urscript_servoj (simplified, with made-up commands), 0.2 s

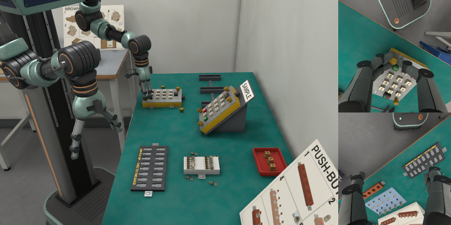R joints 14 -7 100 -7 -114 -91, 476 -204 202, 0 0 -100, 0 100 0, 126, tips 0 -75 146, 12 74 147, -12 74 147. L joints -33 4 116 4 -83 -28, 235 252 53, 1 0 -100, -87 50 -1, 8, tips 0 13 145, 12 -11 147, -12 -13 146. Torso joints 889. Base. Camera 1031 -570 679, -53 66 -54, 79 61 -4
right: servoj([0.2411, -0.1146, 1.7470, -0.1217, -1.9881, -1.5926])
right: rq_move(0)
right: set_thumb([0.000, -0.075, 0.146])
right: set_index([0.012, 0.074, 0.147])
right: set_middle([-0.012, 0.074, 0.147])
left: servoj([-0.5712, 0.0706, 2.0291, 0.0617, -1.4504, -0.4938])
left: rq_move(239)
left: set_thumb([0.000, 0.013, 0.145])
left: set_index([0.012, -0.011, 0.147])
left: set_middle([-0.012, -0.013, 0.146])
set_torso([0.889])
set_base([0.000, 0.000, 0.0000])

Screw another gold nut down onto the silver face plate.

left: servoj([-0.5637, 0.0757, 2.0257, 0.0689, -1.4572, -0.9980])
left: rq_move(255)
left: set_thumb([0.000, 0.006, 0.142])
left: set_index([0.012, -0.006, 0.144])
left: set_middle([-0.012, -0.008, 0.144])
set_base([0.000, 0.000, 0.0003])
